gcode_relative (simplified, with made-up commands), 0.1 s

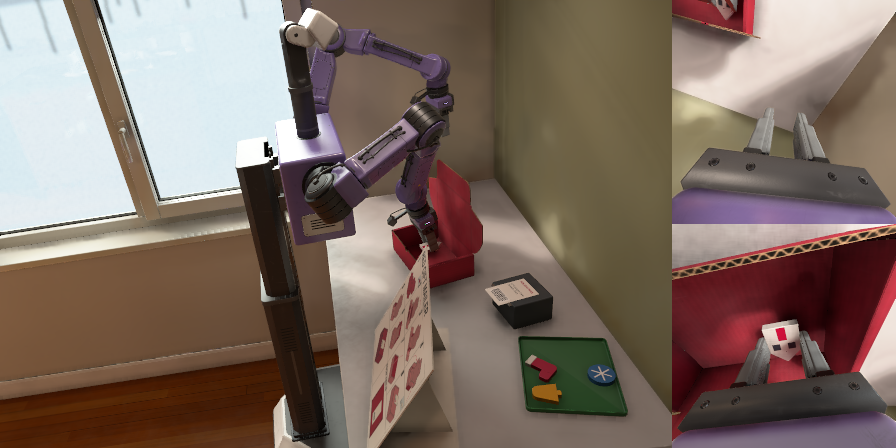R 375 34 836, 24 4 -97, -17 99 0, 43. L 490 251 1118, 7 2 -100, -19 98 1, 30. Base. Camera 10 -1496 1825, 5 87 -49, 98 -13 -13

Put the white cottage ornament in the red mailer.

T1 G91 G1 X0.1 Y0.1 Z-0.7 A-0.1 B0.1 C0.0 S55.8
